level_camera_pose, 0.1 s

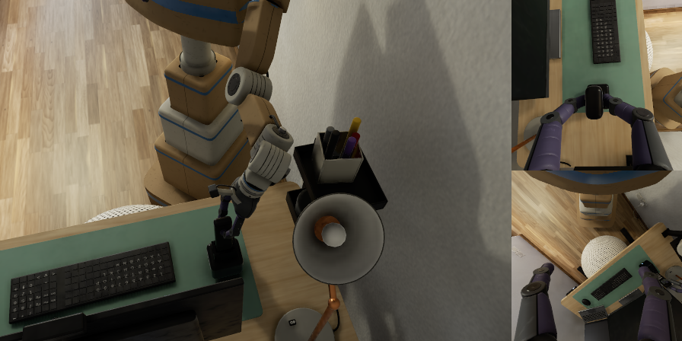R -290 528 858, 0 100 0, 87 0 -50, 126, tips 0 -74 146, 0 74 147. L -40 852 424, -41 90 -13, -25 3 97, 16, tips 0 14 145, 0 -19 146. Camera 1106, 4 83 56, 100 -4 0
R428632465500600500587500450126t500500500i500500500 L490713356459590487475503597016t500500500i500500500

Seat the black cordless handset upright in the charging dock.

R427632465500600500587500450126 L490714356459590486475503597001t500476488i500537480
